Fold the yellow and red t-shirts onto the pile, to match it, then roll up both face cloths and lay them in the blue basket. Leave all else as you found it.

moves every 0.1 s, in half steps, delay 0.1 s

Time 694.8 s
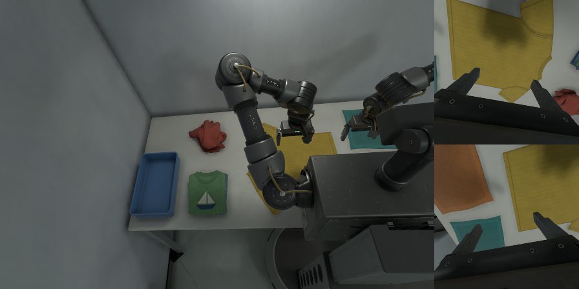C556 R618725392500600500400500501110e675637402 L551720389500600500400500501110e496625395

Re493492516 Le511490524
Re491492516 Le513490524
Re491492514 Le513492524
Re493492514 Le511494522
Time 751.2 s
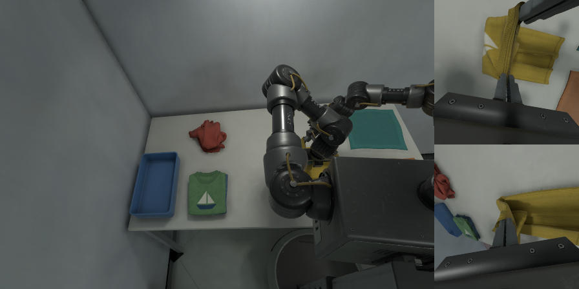C556 R572740404449586491586551500002e657658380 L571741374498597522600502499004e534644398

R549522500496500503500 L549522498498500509500e573496487
R547524500 L547524498498500509500e565510486
R546520503498498502500 L545520501498500509500
R545524499498498502500 L545524499498500509500
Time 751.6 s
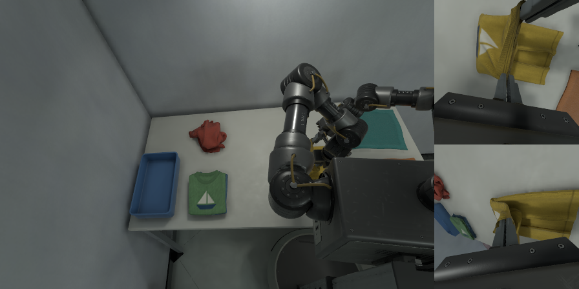C556 R582744404448585489585552499002e665661379 L580745374492598521600508499004e549643395

R543526499496498503500 L542526497500500508500
R543526499 L542526497500500508500
R543526501498498502500 L540526498500500508500
R539526500499498504500 L536524498500500508500
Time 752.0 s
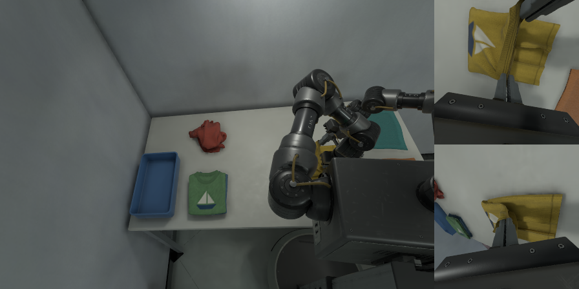C556 R590750404447584487585553499002e671664378 L589750374486597520599514499004e560647392

R537526500 L535524499500500508500
R535524499498500502500 L535524499499500506500
R533522501498498502500 L533524499499500506500
R531524500496498503500 L530524498499500506500
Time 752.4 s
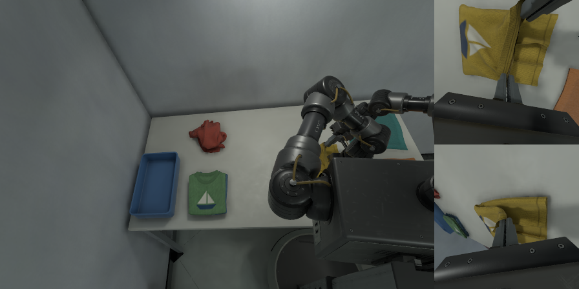C556 R598755404445583486583555499002e676667376 L596755374481596519598519499004e568652388

R529524500 L529522500499500506500
R529526500498500502500 L528524498499500506500
R529524500498500502500 L526522499499500506500e530532477
R526522499498498502500 L524522497499500506500e526528478
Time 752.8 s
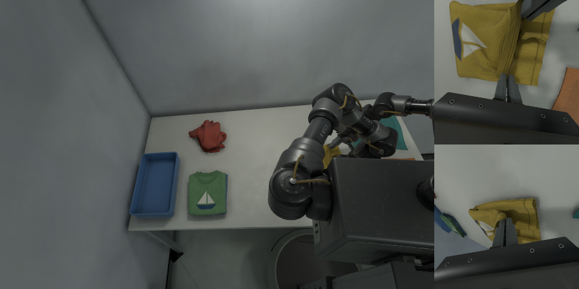C556 R603760404444581484582557499002e679670375 L601760374477596518597524499004e575656384

R516514501 L514514499
L506506501
hold
hold
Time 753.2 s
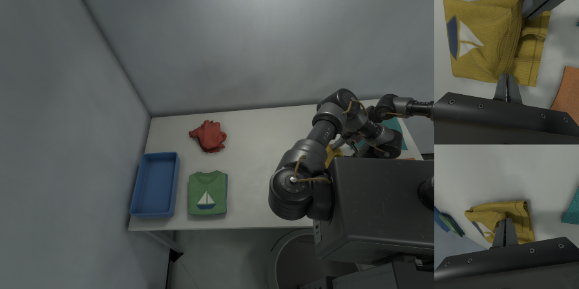C556 R606762404444581483582557500002e680671374 L604762374475595518597526499004e579660381

hold
R507500505
R514500509500500498500
R519502512
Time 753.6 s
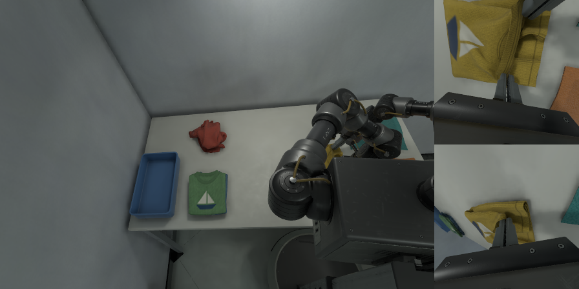C556 R607762405444581483582557500002e680671374 L604762374475595518597526499004e578660381

R514502509500502498500
R512504508499502496500
R509504506
R505504505
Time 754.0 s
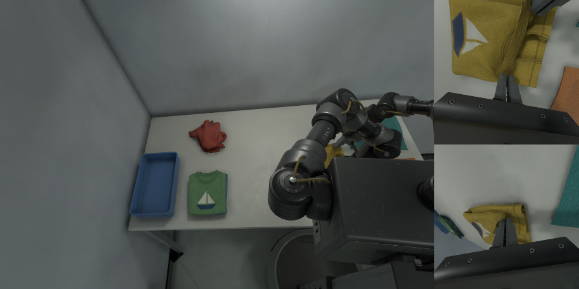C556 R610763406445582483583555499002e680671374 L604762374475595518597526499004e578660381

R503508504
R500512502
R502516500
hold
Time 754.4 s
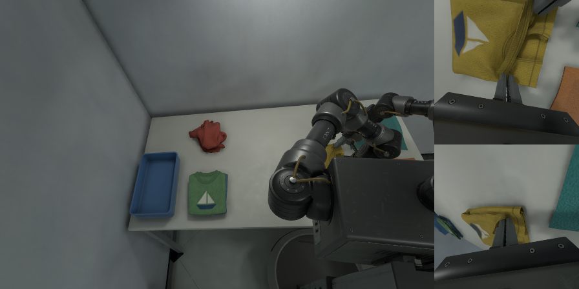C556 R610764407446582483584555499002e678671374 L604762374475595518597526499004e578660381

hold
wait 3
R500502500
hold
R500504500
